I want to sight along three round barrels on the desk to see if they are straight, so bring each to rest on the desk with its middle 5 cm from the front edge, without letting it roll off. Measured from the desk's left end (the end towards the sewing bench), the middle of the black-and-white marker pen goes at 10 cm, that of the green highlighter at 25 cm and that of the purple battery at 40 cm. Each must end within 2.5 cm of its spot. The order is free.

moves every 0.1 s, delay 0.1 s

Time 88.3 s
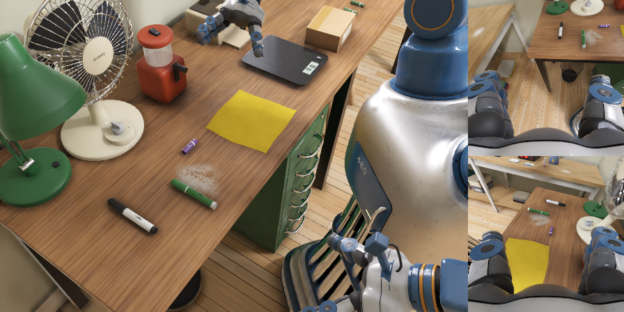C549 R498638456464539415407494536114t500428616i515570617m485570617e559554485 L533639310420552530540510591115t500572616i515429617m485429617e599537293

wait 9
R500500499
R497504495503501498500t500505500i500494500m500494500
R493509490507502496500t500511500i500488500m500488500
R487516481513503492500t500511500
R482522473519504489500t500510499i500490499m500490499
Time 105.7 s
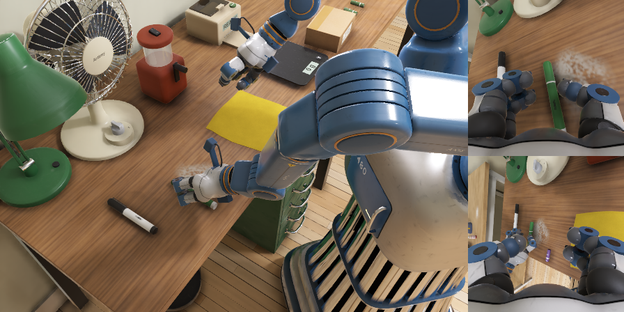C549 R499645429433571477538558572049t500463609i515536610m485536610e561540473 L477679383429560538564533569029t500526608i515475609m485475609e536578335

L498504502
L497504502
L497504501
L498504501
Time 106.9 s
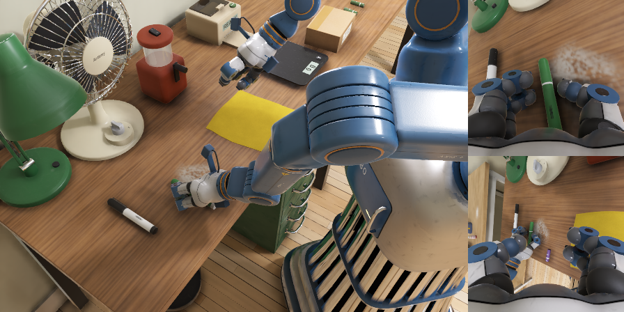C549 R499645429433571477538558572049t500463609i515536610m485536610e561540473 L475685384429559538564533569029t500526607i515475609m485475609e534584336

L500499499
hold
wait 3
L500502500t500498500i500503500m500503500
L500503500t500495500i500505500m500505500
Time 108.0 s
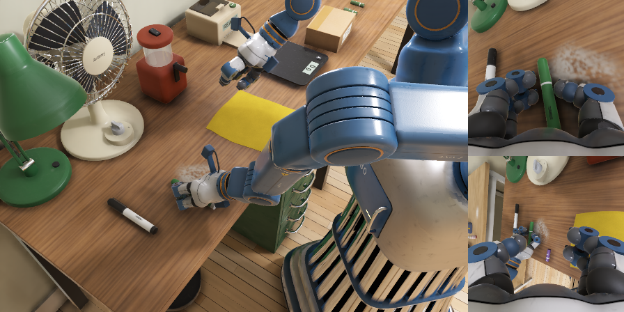C549 R499645429433571477538558572049t500463609i515536610m485536610e561540473 L475686385429559538564533569019t500521607i515480610m485480610e534584336

L499505498t500496501i500505500m500506500
Lt500496501i500506500m499506500
Lt500496501i500506501m499506500
Li500507502m498507502
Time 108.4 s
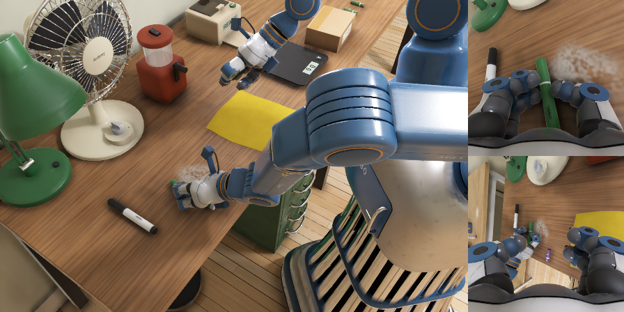C549 R499645429433571477538558572049t500463609i515536610m485536610e561540473 L475686384429559537564533569010t500516608i515485610m487484610e534584336

Lt500501500i500507501m498501499
Li500507500
L500503501t500497498i500501498m497504498
L501501501t500496498i500501497m497506498
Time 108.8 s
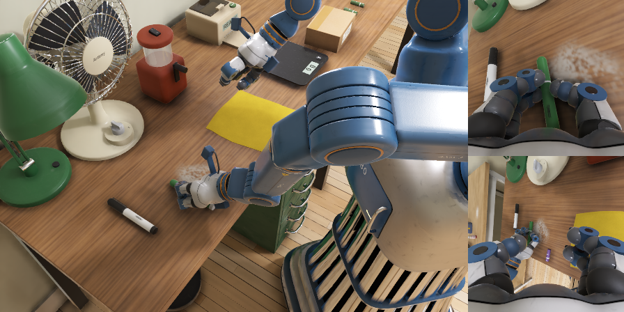C549 R499645429433571477538558572049t500463609i515536610m485536610e561540473 L475686384429559537564533569006t500516608i515491612m488484610e534584336

L501496500t500494497i500502497m497508497
L501490500i500502498m498508496
L500484501i500501499
L500481501t500498499i500499500m503505496
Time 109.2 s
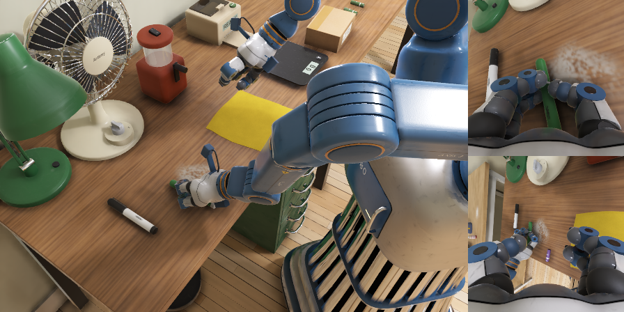C549 R499645429433571477538558572049t500463609i515536610m485536610e561540473 L475683384429560537564533569002t500513607i515493609m483485611e535580336

L500483500t500499500i500498501m504505497
L501488500
L500494500t500499500
hold
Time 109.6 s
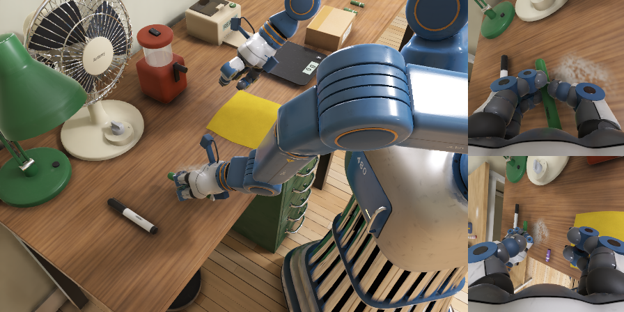C549 R499645429433571477538558572049t500463609i515536610m485536610e561540473 L475676384429560537564533569003t500514608i515492609m484485611e537576335

hold
L503500493
L506501485
L509502474500501500500
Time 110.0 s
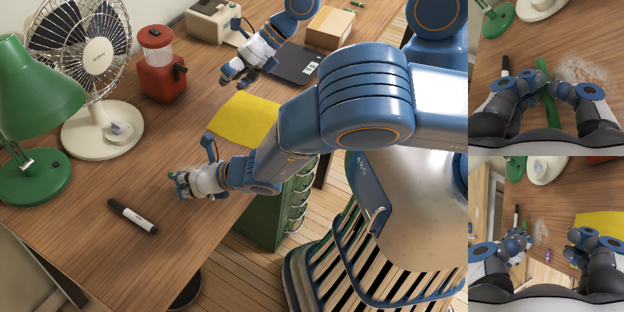C549 R499645429433571477538558572049t500463609i515536610m485536610e561540473 L476677382429560537564533569004t500514608i515491609m485485611e537576333

L512504467500502500500
L511510471
L508514479
L505515489
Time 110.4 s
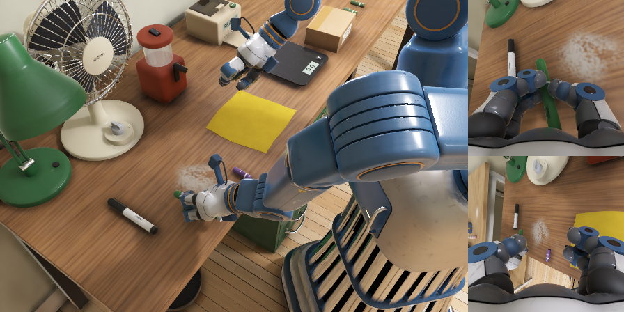C549 R499645429433571477538558572049t500463609i515536610m485536610e561540473 L481680370430560538565533568004t500514608i515491609m485485611e539578321

L502514496
L500510500
L500505500
hold
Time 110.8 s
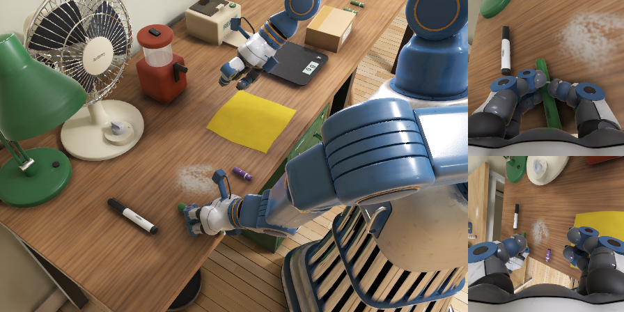C549 R499645429433571477538558572049t500463609i515536610m485536610e561540473 L481685368430560539565533568004t500514608i515491609m485485611e538582321

Lt500498498m502506496
Lt500497498i500501500
Lt500496497i500501499m502507495
Lt500497498m501506496
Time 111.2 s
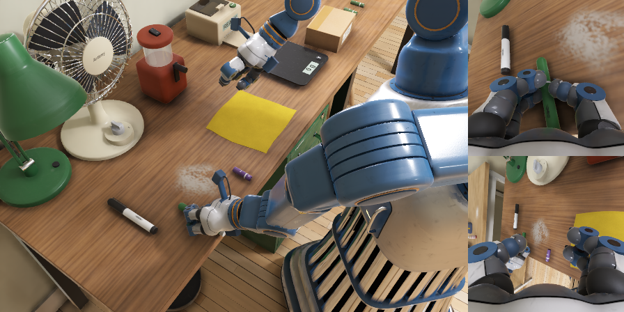C549 R499645429433571477538558572049t500463609i515536610m485536610e561540473 L481685368430560538565533568004t500515608i515491610m486485611e538582321

Lt500499500i500500499m500502499
L500499500t500501501i500498500m500499500
L500498500t500502500i500497499
Lt500502499i500496499m500498499
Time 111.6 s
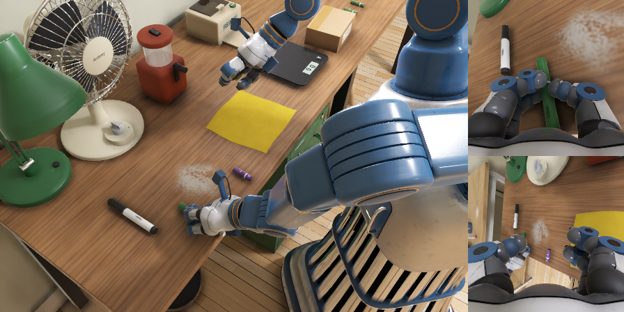C549 R499645429433571477538558572049t500463609i515536610m485536610e561540473 L481685368430560538566533568005t500515609i515491609m486484612e538582321

L500498500t500503499i500496499m500497499
Lt500506500i500492501m500494499
Lt500510500i500487502m499491499
Li500488502
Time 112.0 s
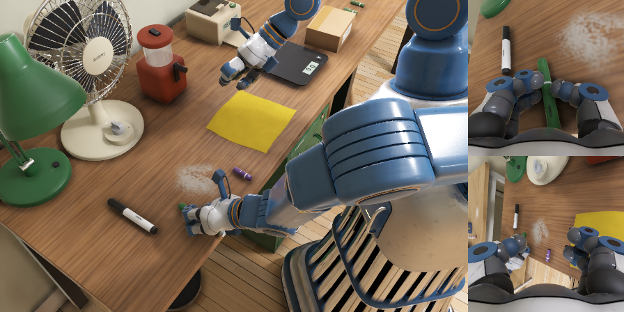C549 R499645429433571477538558572049t500463609i515536610m485536610e561540473 L481685368430560538565533568013t500519608i515486608m486481610e538582320

Lm499495499
hold
L500499500i500496500
L500495500
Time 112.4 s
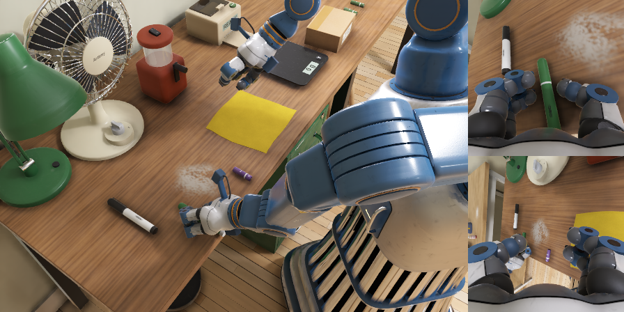C549 R499645429433571477538558572049t500463609i515536610m485536610e561540473 L481685368430560538565533568028t500526608i515477609m485475609e538582320

L500489500
L497483501i500499500e504484502
L491481501e504484503
L480484501e502492502
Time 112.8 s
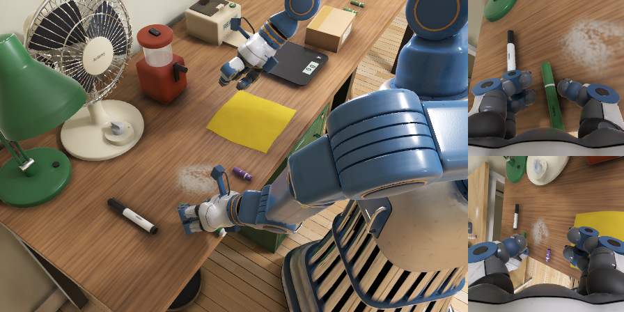C549 R499645429433571477538558572049t500463609i515536610m485536610e561540473 L480679368430560539565533568030t500527608i515474609m485475609e539576321

L469490502501500501500e499502502
L460495502501499501500
L456499502
L455500503500499501500
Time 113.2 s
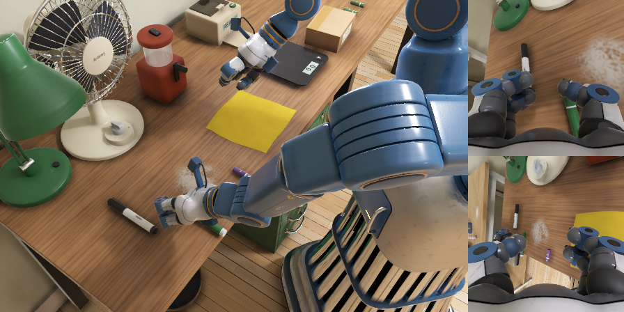C549 R499645429433571477538558572049t500463609i515536610m485536610e562540473 L465675369429559539565533569030t500527608i515474609m485475609e538580323

L458501502501498501500
L464504502
L471507501
L481507501500499501500
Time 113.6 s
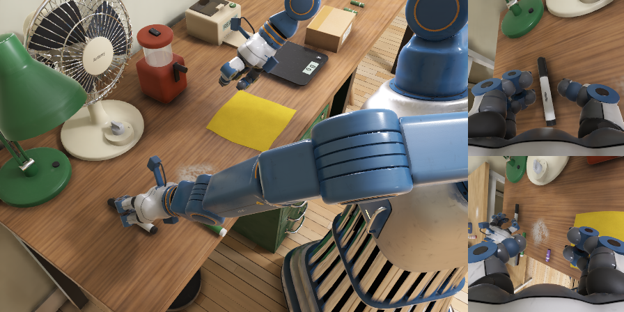C549 R499645429433571477538558572049t500463609i515536610m485536610e562540473 L447677369428558538563533570030t500527608i515474609m485475609e535592324

L490504500
L496502501
hold
hold
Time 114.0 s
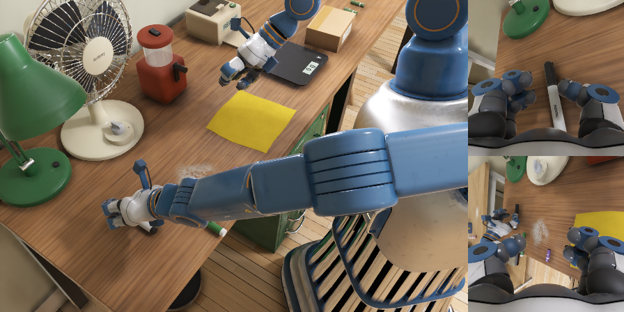C549 R499645429433571477538558572049t500463609i515536610m485536610e562540473 L443679369427558537563533570030t500527608i515474609m485475609e535596325

hold
hold
L501499500
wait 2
L500502500500501500500
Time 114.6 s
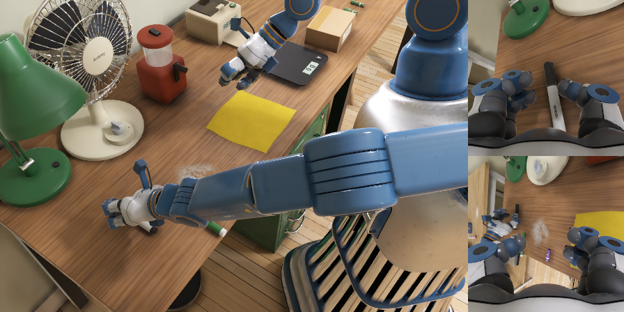C549 R499645429433571477538558572049t500463609i515536610m485536610e562540473 L443679369427558537563533571030t500527608i515474609m485475609e535595325

L500506500
L500511500
L500513500500501500500
L500510500
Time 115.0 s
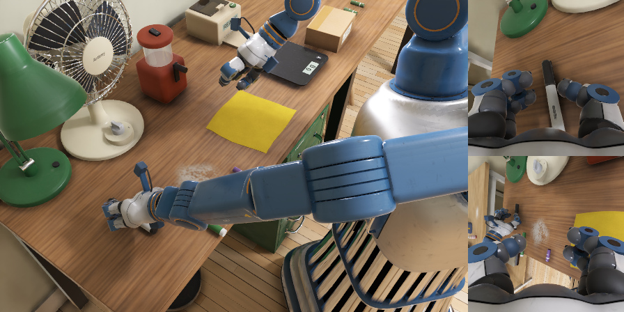C549 R499645429433571477538558572049t500463609i515536610m485536610e562540473 L443682370428558538563533570030t500527608i515474609m485475609e535601324

L500506500
L500503500
hold
hold
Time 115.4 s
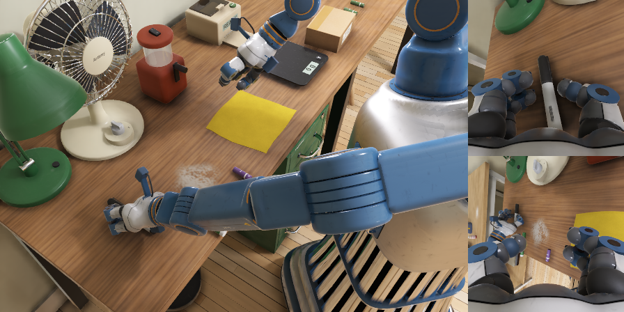C549 R499645429433571477538558572049t500463609i515536610m485536610e562540473 L443685370428558539564533569030t500527608i515474609m485475609e535603324

L500502500t500497500i500503500m500503500
L500504500t500495500i500505500m500505500
L501505500t500495500
L500505499t500495500i500505500m500505500
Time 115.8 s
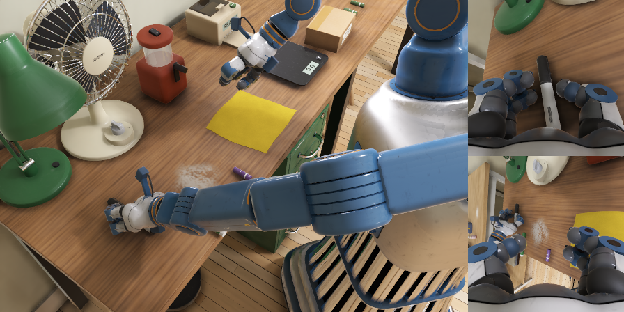C549 R499645429433571477538558572049t500463609i515536610m485536610e562540473 L443685370428557539564533569022t500523607i515478609m485478609e535604324

L500505499t500496501i500505500m500505500
L500505498t500496501i500505500m500505500
Lt500496501i500505500m500505500
Lt500496501i500505500m499505500
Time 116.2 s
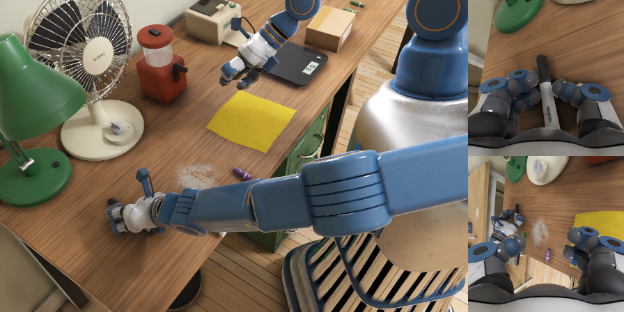C549 R499645429433571477538558572049t500463609i515536610m485536610e562540473 L443686370428557539564533570013t500518608i515482610m486482610e535604324

Lt500495500i500505500m499506500
Lt500501500i500506502m498501500
Li500507502
Lt500501499i500507501m498500499
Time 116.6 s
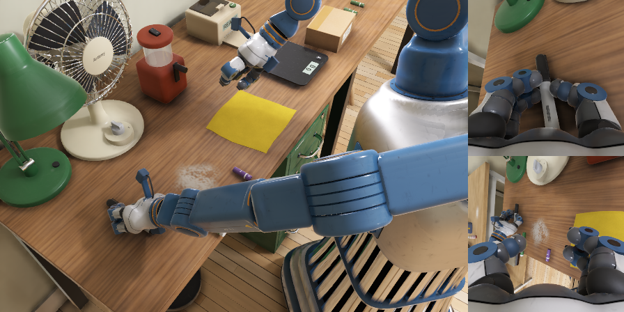C549 R499645429433571477538558572049t500463609i515536610m485536610e562540473 L443686369428557538564534570008t500516608i515488611m487483610e535604324

L500503501i500506499
L501500501t500498499i500501498m498502499
L501496501t500496498i499500497m498504498
L500490501t500495497i500502496m499506497
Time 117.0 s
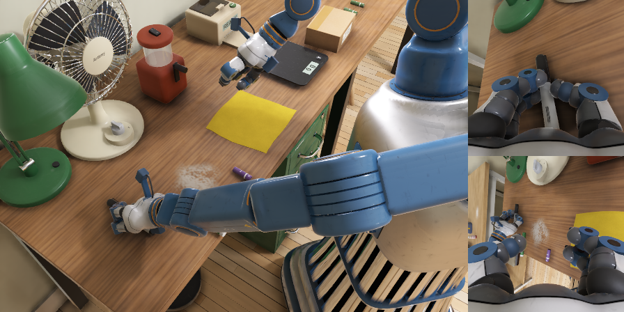C549 R499645429433571477538558572049t500463609i515536610m485536610e562540473 L443685370428558539564533569006t500516607i515492610m485483610e535603324

L500483500t500496498i500501498
L501480500t500499500i500499500m501504498
L500483500m502503498
L500488501
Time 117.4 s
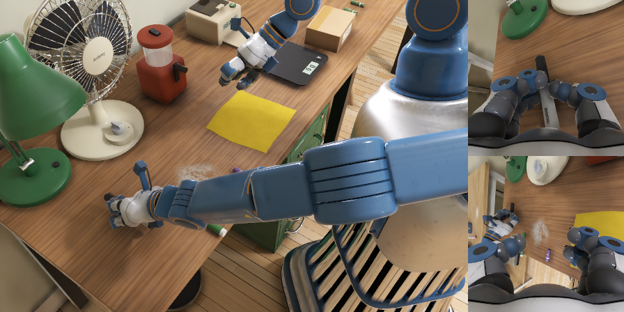C549 R499645429433571477538558572049t500463609i515536610m485536610e562540473 L443678370428558539564534569004t500515607i515492609m484484610e535596323

L500494500i500499501
hold
hold
hold
L503499494
